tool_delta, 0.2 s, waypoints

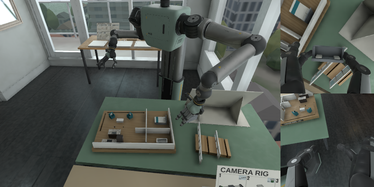R -292 648 1283, -16 70 -69, -98 0 22, 56, tips 0 -37 145, 23 98 133, 0 36 147, -23 100 132. L 284 713 718, -9 97 23, 91 -2 42, 78, tips 0 51 145, 23 -80 145, 0 -45 147, -23 -78 145. Base. Camera 868, -2 59 81, 100 3 0

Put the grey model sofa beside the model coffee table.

R500500500500500500501t500499500i500504496m500502500r500505496 L548413506498500506485t500480499i500500500m500528496r500500500 B500500500
